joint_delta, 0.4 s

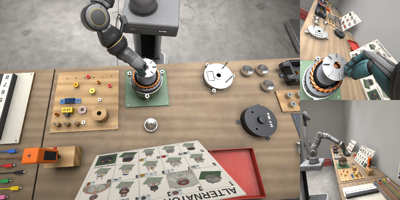R joints -13 21 -29 100 -123 -63 86, 499 38 183, -5 10 -99, 58 81 6, 0, tips 13 33 104, 20 44 105, 6 43 105. Torso joints 571. Base. Camera 784 94 674, -35 -2 -94, -9 100 1

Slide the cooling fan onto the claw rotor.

R504507503504511503489500t501509497i499496498m499496498 B500500500
